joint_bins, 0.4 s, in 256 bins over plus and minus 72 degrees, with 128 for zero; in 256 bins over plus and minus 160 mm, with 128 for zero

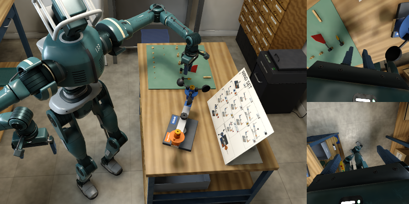R joints 135 102 -112 135 -80 112 -105, 257 -387 265, 0 -1 -100, -62 -78 0, 110. L joints 75 91 -76 107 90 -91 21, 354 475 187, -2 0 -100, 9 -100 0, 28. Torso joints 462. Base. Camera 931 -548 1182, -42 53 -74, 76 65 4

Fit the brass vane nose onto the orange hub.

128 128 129 128 129 129 128 255 125 141 107 122 128 152 154 66 126 128 128 128
